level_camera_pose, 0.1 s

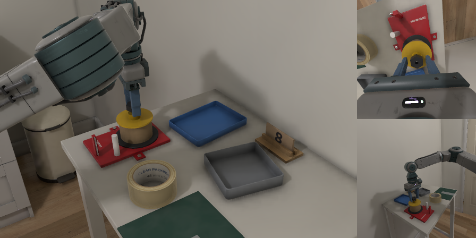R -134 497 872, 0 100 0, -36 0 93, 48. Base. Camera 1457, -2 53 85, 100 4 0
R467624468500600500464500593048 B500500500

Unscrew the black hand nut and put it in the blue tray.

R467624468500600500465500594048
